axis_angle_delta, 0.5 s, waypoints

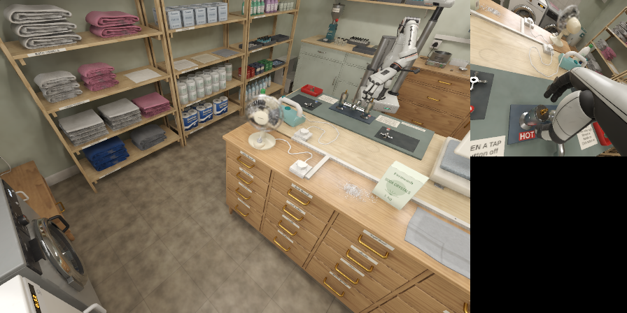R 575 -102 1023, 1 0 -100, 63 -78 0, 71, tips 22 20 177, 34 112 179, 9 113 178, -13 59 85, -31 56 79. Base. Camera 2167 -426 1662, -69 -29 -66, -40 91 2

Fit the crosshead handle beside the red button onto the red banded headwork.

position: 0.0 0.0 3.1; rotation: 0.29 0.90 0.33 0.2; gripper: 8.1; thumb: 0.0 -0.6 0.0; index: 0.0 0.5 0.0; middle: 0.0 0.4 0.0; ring: -0.1 -0.2 0.9; little: 0.2 0.0 0.5
